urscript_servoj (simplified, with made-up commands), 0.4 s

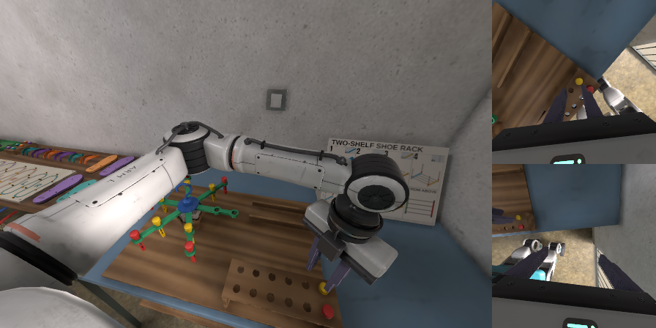R joints 125 73 -89 122 -61 113 -125, 310 -321 319, 0 0 -100, 0 -100 0, 128. L joints 92 8 -87 99 93 -93 60, 372 -33 154, -1 1 -100, -51 -86 -1, 36. Torso joints 362. Base. Camera 150 39 551, 75 37 -55, 44 -90 0
right: servoj([2.1868, 1.2745, -1.5497, 2.1237, -1.0678, 1.9794, -2.1838])
right: rq_move(0)
left: servoj([1.6059, 0.1392, -1.5263, 1.7242, 1.6221, -1.6257, 1.0523])
left: rq_move(183)
set_torso([0.362])
set_base([0.000, 0.000, 0.0000])

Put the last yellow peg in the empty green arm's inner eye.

right: servoj([2.1871, 1.2756, -1.5492, 2.1237, -1.0671, 1.9788, -2.1845])
left: servoj([1.5292, 0.0856, -1.5880, 1.6701, 1.5301, -1.5548, 1.0496])
set_base([0.000, 0.000, -0.0001])
